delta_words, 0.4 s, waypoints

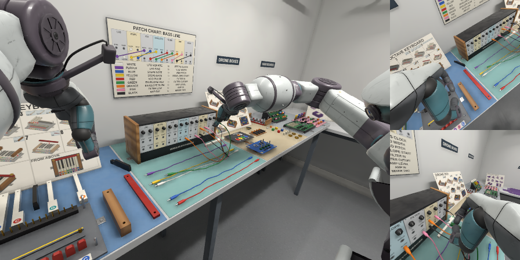R 134 275 811, -30 88 36, 53 -16 83, 0, tips 25 45 133, 27 68 135, 9 56 78. L -213 213 345, 25 96 -9, 49 -21 -85, 8, tips 24 -38 133, 26 -79 135, 9 -55 93. Base. Camera 450, 3 36 93, 100 -7 0

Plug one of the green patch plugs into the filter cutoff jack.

R left 48 down 67 away 20 tipnear 1 cw 18 tipright 8t501509496i502490494m500499500 L left 1 near 1 tipaway 0 close 1t500500500i499499500m500500500 B500500500
